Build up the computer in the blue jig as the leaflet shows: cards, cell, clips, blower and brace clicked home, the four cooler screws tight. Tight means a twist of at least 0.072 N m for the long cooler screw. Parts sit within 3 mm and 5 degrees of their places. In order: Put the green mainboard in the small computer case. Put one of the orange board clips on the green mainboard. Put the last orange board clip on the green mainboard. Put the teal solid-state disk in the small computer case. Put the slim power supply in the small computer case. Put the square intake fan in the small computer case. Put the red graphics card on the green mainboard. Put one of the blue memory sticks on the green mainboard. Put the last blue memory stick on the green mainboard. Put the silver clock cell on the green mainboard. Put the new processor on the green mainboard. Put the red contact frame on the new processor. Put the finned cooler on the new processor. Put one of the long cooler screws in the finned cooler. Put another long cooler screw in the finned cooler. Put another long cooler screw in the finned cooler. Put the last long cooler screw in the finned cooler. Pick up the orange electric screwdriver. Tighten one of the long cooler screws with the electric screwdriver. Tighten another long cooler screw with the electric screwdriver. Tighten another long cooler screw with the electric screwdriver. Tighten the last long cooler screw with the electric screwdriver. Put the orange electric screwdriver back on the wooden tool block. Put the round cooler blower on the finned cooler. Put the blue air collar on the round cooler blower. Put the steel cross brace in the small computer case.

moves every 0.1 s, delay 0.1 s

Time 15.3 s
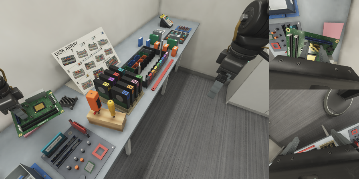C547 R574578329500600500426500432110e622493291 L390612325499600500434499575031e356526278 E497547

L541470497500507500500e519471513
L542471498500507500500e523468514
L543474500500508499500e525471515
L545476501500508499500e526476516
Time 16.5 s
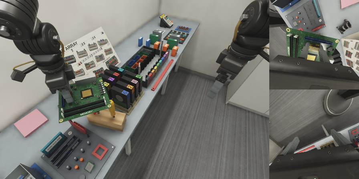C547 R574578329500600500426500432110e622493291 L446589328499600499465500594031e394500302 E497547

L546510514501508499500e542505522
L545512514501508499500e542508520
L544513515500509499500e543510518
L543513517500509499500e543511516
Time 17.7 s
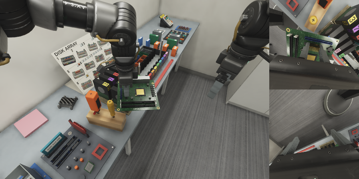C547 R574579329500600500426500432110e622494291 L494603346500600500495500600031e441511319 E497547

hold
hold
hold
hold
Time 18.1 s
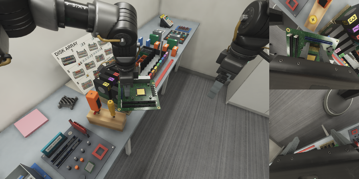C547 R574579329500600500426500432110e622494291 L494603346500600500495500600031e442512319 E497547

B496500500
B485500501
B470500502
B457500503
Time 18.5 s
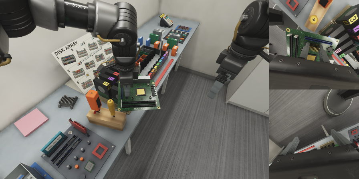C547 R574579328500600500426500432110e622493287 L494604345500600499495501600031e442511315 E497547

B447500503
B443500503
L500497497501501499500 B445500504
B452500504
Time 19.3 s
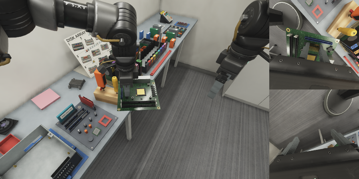C547 R574578329500600501426501432110e622494292 L494603346500600501496499600031e442512320 E497547

B501500516
B500500527
L498498498 B500500536
R497498497 B500500545
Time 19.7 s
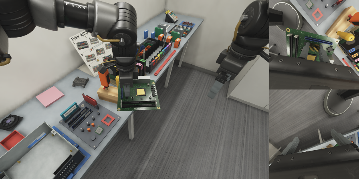C547 R574579328500600500426500432110e620494292 L494603346500600500496500600031e440511318 E497547

L498498499 B500500553
B500500561
B500500568
L499499500 B500500573
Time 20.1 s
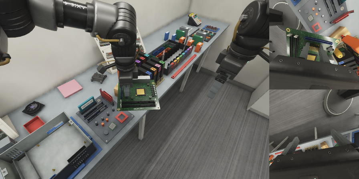C547 R574579329500600500426500432110e619494294 L494603346500600500496500600031e438511317 E497547

R498499499 B500500575
B500500578
R499499499 L500498499500499500500 B500500581
B500500582
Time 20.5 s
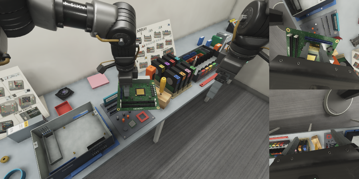C547 R574579329500600500426500432110e619494295 L494603346500600500496500600031e438511317 E497547

B500500580
B500500579
B500500575
B500500570
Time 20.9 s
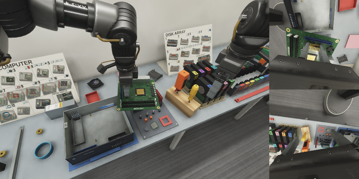C547 R574579329500600500426500432110e621493291 L494603346500600500495500600031e442511319 E497547

B500500565
B500500559
B500500552
R501500499 B500500543
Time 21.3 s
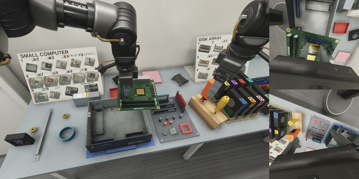C547 R574579329500600500426500432110e620493293 L494603346500600500495500600031e440511318 E497547

L501499499 B500500534
B500500524
L502498499 B500500514
R502499498 L502498499
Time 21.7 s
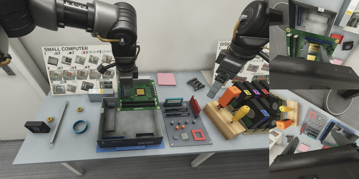C547 R574579329500600500426500432110e622494291 L494603346500600500495500600031e442512319 E497547

hold
R501500499
L500499500500501499500
hold
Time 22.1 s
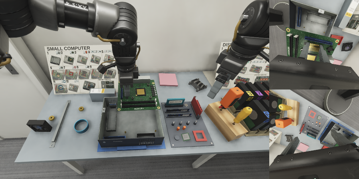C547 R574579329500600500426500432110e622494291 L494603346499600500495500600031e442511319 E497547

hold
hold
hold
L500501499
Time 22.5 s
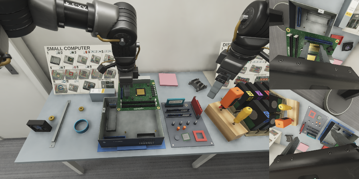C547 R574579329500600500426500432110e622494291 L494603346500600500496500600031e442512319 E497547

L500506500
L500516500
L501526500
L501535500
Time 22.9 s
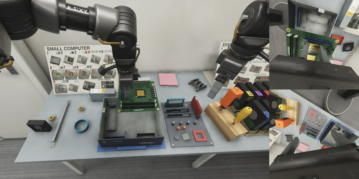C547 R574579329500600500426500432110e622494291 L494607346500600500496500600031e442514320 E497547

L501541500
L501543499
L501544499
L501543499
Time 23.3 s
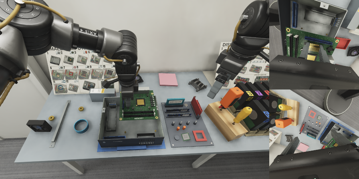C547 R574579329500600500426500432110e622494291 L494626346500600500496500600031e445529325 E497547

L501542500
L501537500
L500531500
L500519500
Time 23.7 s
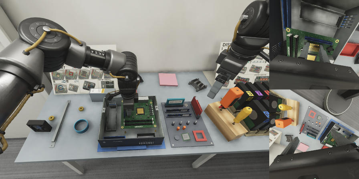C547 R574579329500600500426500432110e622494291 L495642346500600499496501600031e447540326 E497547

L500510499
hold
hold
hold
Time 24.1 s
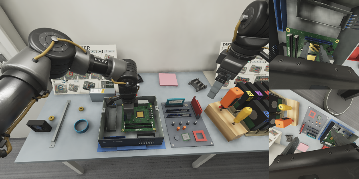C547 R574579329500600500426500432110e622494291 L495648346500600500496500600031e448544326 E497547

L500499500
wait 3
L502501501
L504505502
L505508502
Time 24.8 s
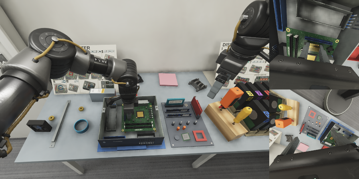C547 R574579329500600500426500432110e622494291 L495649346500600500496500600031e448544326 E497547

L506509503501500499500
L504510503
L502510501
L501507500
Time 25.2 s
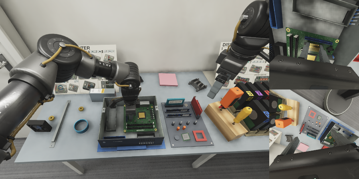C547 R574579329500600500426500432110e622494291 L497654347500600500496500600031e451549326 E497547

L500505500
L500503500
hold
hold
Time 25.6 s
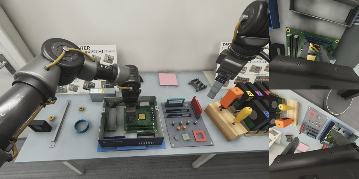C547 R574579329500600500426500432110e622494291 L497656348500600500496500600031e451550326 E497547

L500501500500500500513
hold
hold
hold
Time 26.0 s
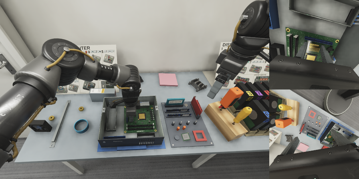C547 R574579329500600500426500432110e622494291 L498656348500600500496500600044e452551326 E497547

L500499500
R499502500500501500500 L500496500
R499507500500502500460 L500491499
R497517501500504500460 L499479499
R496528501500506500460 L497467499500501500500
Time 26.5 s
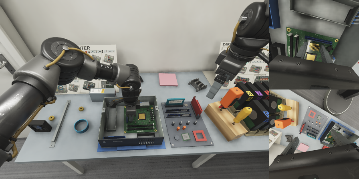C547 R574581329500600500425500434103e622496293 L498653347500600500496500600044e451547326 E497547

R495539502500508500460 L489459497500502500500
R493546502500510500460 L479456493500503500500
R492549502500511500460e498535527 L468459490500504500500e465461497
R492550502500511500470 L461464487499505500500
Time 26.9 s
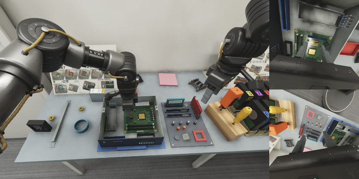C547 R571598330500600500417500444045e620507303 L491636346501600501499499600044e439532326 E497547

R493550502501511500500 L457468485499506500500
R493550502501511500500e496542522 L456469485499506500500
R493550502500510501500 L456470485499506501500
R494550502500510501500 L456470485500506501500
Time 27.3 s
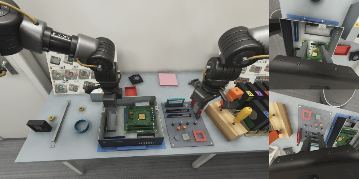C547 R568620331500600500409500458022e619524313 L474622340501600501508499600044e421519321 E497547

R495549502501508500500e494541515 L457471485500506500500
R495548501501507500500e495544512 L456471485499506500500
R496542501501505500500 L455470485499506501500
R499534500 L456471485499506501500
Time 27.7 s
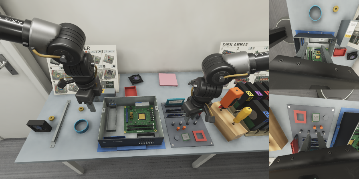C547 R566641331500600500405500470022e616542318 L455610334501600501517499599044e402510312 E497547

R500522500 L456470484499506500500e461479467
R500512499500500500500 L456470485500506500500e461480463
R500504500 L456470485500506500500
L457471485499505501500
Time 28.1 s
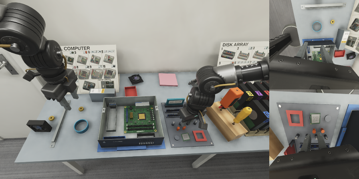C547 R566649331500600500404500470022e615546319 L439598328501600501524499597044e389503301 E497547

L461474487499505501500
L468479489499504501500
R500500500 L480486493500503501500
L489492497
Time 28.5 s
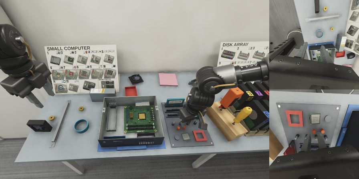C547 R566649332500600500404500470022e616546319 L422587322500600500532500595044e374499285 E497547

L496497499
hold
hold
R500502500
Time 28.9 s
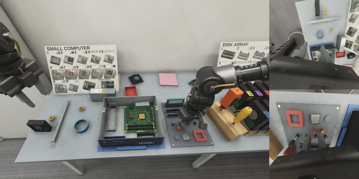C547 R566649332500600500404500470022e615546319 L420585322500600501533500595044e374499283 E497547

R500506499
R500511499
R500515500
R500513500
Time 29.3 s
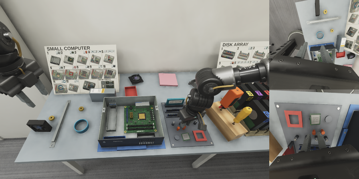C547 R566653331500600500405500470022e615550320 L420585322500600501533500595044e374499284 E497547

R500508500
hold
R500501499
R500500500500500500477
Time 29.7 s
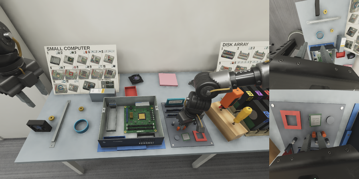C547 R566656331500600500405500470022e614551320 L420585322500600501533500595044e374499284 E497547

hold
hold
hold
hold
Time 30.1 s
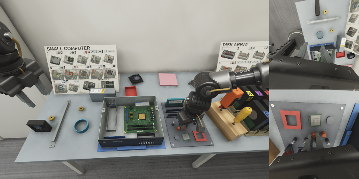C547 R566656331500600500405500470011e614551320 L420585322500600501533500595044e374499284 E497547

hold
R500497500
R500492500
R499481500
R497470499500499500500
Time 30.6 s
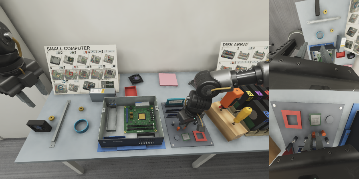C547 R566652331500600500405500470011e615549319 L420585322500600500533500595044e374499284 E497547

R491462499500496500500e495472501
R482460498500491500500e489468504
R471464497499486500500e478472509
R462470497499482500500e468477513
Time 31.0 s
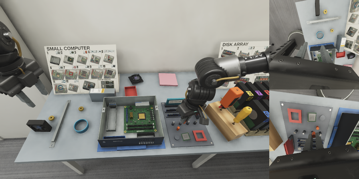C547 R560638331500600501408500462011e613539320 L420585322500600501533500595044e374499284 E497547

R455477497500478500500e460482515
R452483496500476500500e455486515
R449489495500475500500e451490514
R448493496500475500500
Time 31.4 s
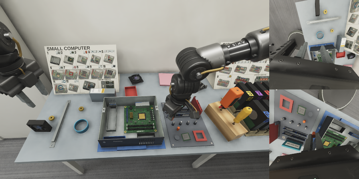C547 R541629330500600500425500434011e597531326 L420586322500600500533500595044e374499284 E497547

R448499496500475500500
R448504496500475500500
R448510496500475501500
R450514496500475501500e449510503
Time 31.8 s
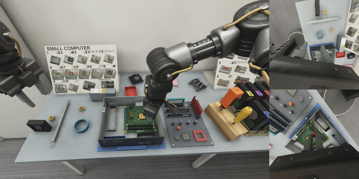C547 R519629328500600500454500411011e575530331 L420585322500600501533500595044e374499284 E497547

R452519496500476500500e447511500
R453521496501477500500
R456523496501479501500
R463525497500482501500
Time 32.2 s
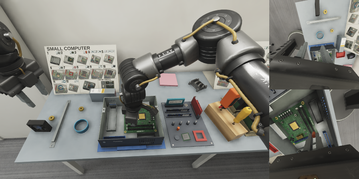C547 R498637326500600500488500401011e553536331 L420585322500600501533500595044e374499284 E497547

R475526498500488500500
R487524499500493500500
R496517500
R499510500
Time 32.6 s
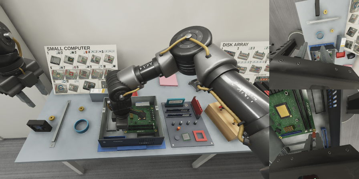C547 R489648326500600499504499400011e540546329 L420585322500600501533500595044e374499284 E497547

R500504500
hold
R501500500
hold
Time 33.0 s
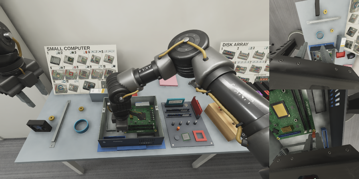C547 R489649326500600500504500400011e540547329 L420585322500600501533500595044e374499284 E497547

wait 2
R501502500
R501505500
R501507500
R500507500501500501500 L500500500
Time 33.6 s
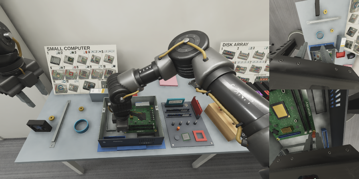C547 R489651326500600500504500400011e540548330 L420585322500600501533500595044e374499284 E497547

R500507499
R500505499500500500500e498502499
R500503500e497500499
Re498499500
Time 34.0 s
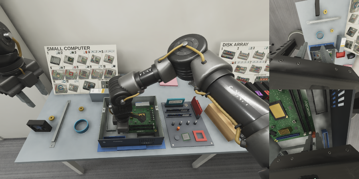C547 R489653326500600500504500400011e540549329 L420585322500600501533500595044e374499284 E497547

hold
hold
R501505500
R500508500
R500512500
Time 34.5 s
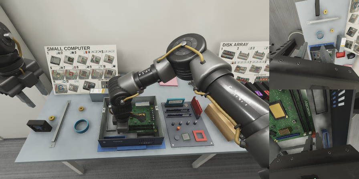C547 R489653326500600500504500400011e539549329 L420586322500600501533500595044e374499284 E497547

R501515500
hold
hold
hold
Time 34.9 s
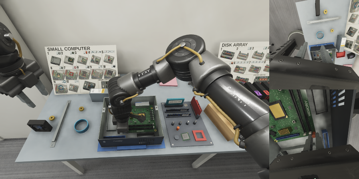C547 R489654327500600501504501400011e539550330 L420586322500600501533499595044e374499285 E497547

hold
R500510500
R500506500
R500501500
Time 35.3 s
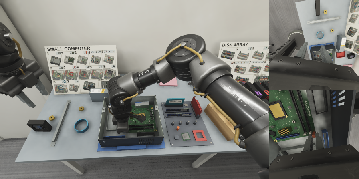C547 R489654326500600501504501400011e539549330 L420586322500600501533499595044e374499284 E497547

R500498500
R500497500
hold
hold
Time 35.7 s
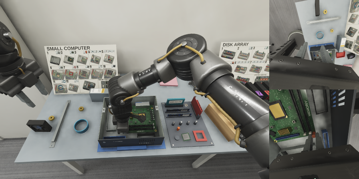C547 R489653326500600500504500400011e540549329 L420585322500600500533500595044e374499283 E497547

hold
R500497500500500500510
R500497500500500500508
hold
hold
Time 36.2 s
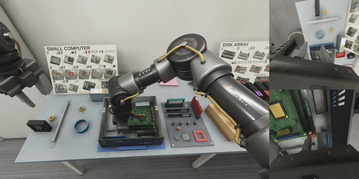C547 R489653326500600500504500400019e540549329 L420586322500600501533500595044e374499284 E497547

R501500500
R501497500
R501492500
R502484499500497500500
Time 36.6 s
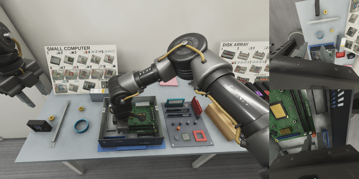C547 R489652326500600500504500400019e540548329 L420586322500600501533500595044e374499284 E497547

R507477500500492500504
R518474501500481500500e516471502
R529474502500470500500
R537476502500461500500
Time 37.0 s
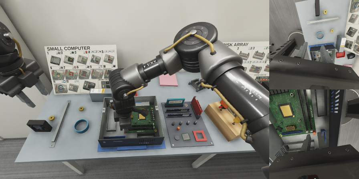C547 R495642326500600500524500403023e547536330 L420586322500600501533500595044e374499284 E497547

R541479502500457500500
R542481502500454500500e535471498
R542484502500454499500
R542487502500454499500
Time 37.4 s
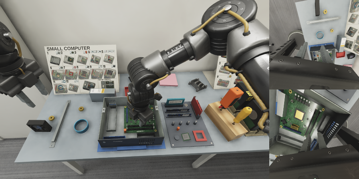C547 R509634327499600501571501430023e558527330 L420585322500600500533500595044e374499284 E497547

R542491502500454500500
R543494503500454500500
R543497503500454500500e543498495
R542501502500454499500e547513497
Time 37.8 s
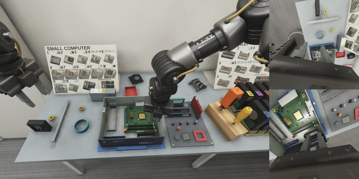C547 R527630328499600501599501490023e575520328 L420585322500600501533500595044e374499284 E497547

R541505502500454499500e547516495
R542510502500454500500e547520492
R540514503500456500500e543521491
R536521502500460499500e539529492
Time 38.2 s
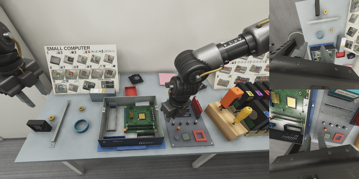C547 R547632329499600500580500560023e600528324 L420585322500600500533500595044e374499283 E497547

R530528502500466499500
R519532501500478500500
R509532501500489500500e511534499
R502523500e506529500
